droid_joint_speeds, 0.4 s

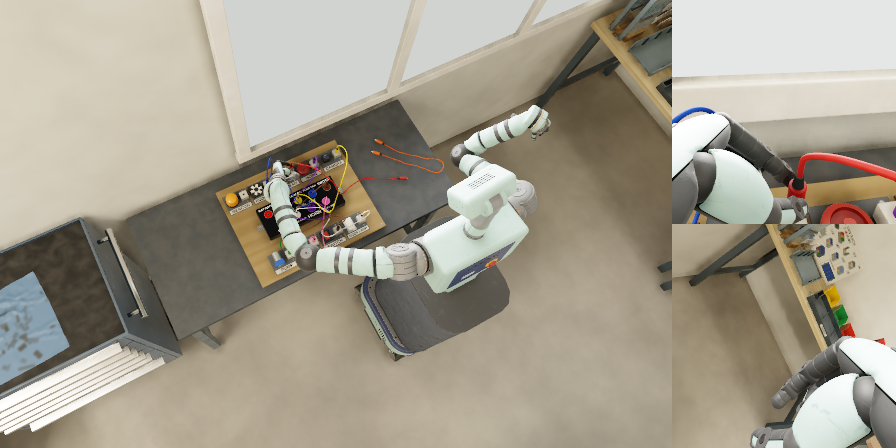R joints 68 4 65 133 -36 -122 8, 270 -519 1059, -25 -4 -97, 17 -99 0, 11, tips 13 23 104, 13 55 105, 5 37 62. L joints 49 68 -46 70 125 -39 26, 628 356 917, 12 -70 -71, -98 -20 4, 1, tips 10 -30 104, 14 -49 107, 6 -38 52. Torso joints 244. Base. Camera -154 722 2694, 26 -22 -94, -47 -88 7

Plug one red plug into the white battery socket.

[0.00, 0.00, 0.00, 0.00, 0.00, 0.00, 0.00, 0.87, 0.000, 0.000, 0.000, 0.000, 0.000, 0.000, 0.000, 0.000, 0.000, -0.06, -0.11, 0.03, -0.12, 0.04, -0.03, -0.07, 1.00, 0.000, 0.000, 0.000, 0.000, 0.000, 0.000, 0.000, 0.000, 0.000, 0.000, 0.000, 0.000, 0.000]
